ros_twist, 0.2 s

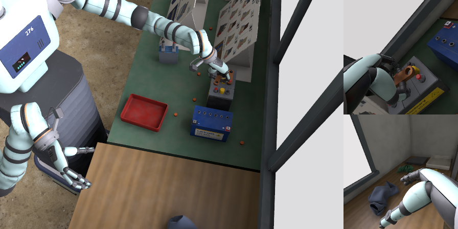R 488 -218 348, 69 40 -61, 52 -86 2, 81, tips 13 -10 103, 18 89 104, 3 90 105. L 631 354 156, 0 0 -100, -96 -30 0, 5, tips 13 -28 90, 19 -53 91, 6 -38 53. Base. Camera 811 -365 1153, -23 43 -87, 87 49 2

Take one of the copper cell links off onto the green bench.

right_twist: {linear: {x: 0.000, y: 0.000, z: 0.000}, angular: {x: 0.00, y: 0.00, z: 0.00}}
right_gripper: {position: 0.081}
right_thumb: {thumb_x: 0.000, thumb_y: 0.000, thumb_z: 0.000}
right_index: {index_x: 0.000, index_y: 0.000, index_z: 0.000}
right_middle: {middle_x: 0.000, middle_y: 0.000, middle_z: 0.000}
left_twist: {linear: {x: 0.000, y: 0.000, z: 0.000}, angular: {x: 0.00, y: 0.00, z: 0.00}}
left_gripper: {position: 0.000}
left_thumb: {thumb_x: 0.005, thumb_y: 0.001, thumb_z: -0.001}
left_index: {index_x: 0.000, index_y: 0.000, index_z: 0.000}
left_middle: {middle_x: 0.000, middle_y: 0.000, middle_z: 0.000}
cmd_vel: {linear: {x: 0.000, y: 0.000}, angular: {z: 0.00}}
